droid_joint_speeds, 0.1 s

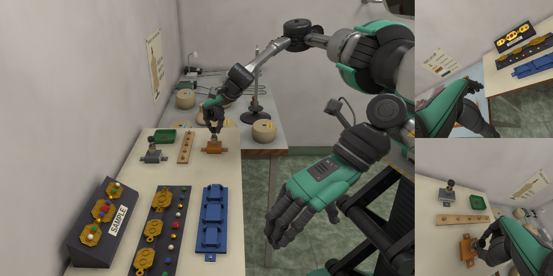R joints 120 80 -122 121 -128 86 -77, 461 -400 902, 0 1 -100, 53 -85 -1, 6, tips 14 32 124, 16 61 125, 7 44 72, -10 40 64, -21 39 57. L joints 57 55 -38 133 50 -98 55, 457 180 993, 0 0 -100, -100 0 0, 96, tips 15 12 123, 21 -106 124, 4 -106 125, -12 -107 122, -28 -104 102. Torso joints 227. Base. Camera 696 551 1388, -19 -86 -47, -97 24 -5

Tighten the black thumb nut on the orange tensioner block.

[-0.37, -0.73, 0.31, -0.80, 0.94, 0.84, 1.79, 1.00, 0.000, 0.000, 0.000, 0.000, 0.000, 0.000, 0.000, 0.000, 0.000, 0.000, -0.001, -0.010, -0.004, 0.001, -0.013, 0.01, -0.01, -0.01, 0.00, -0.01, -0.01, 0.01, 0.00, 0.000, 0.000, 0.000, 0.000, 0.000, 0.000, 0.000, 0.000, 0.000, 0.000, 0.000, 0.000, 0.000, 0.000, 0.000, 0.001, 0.000, 0.000, 0.00]
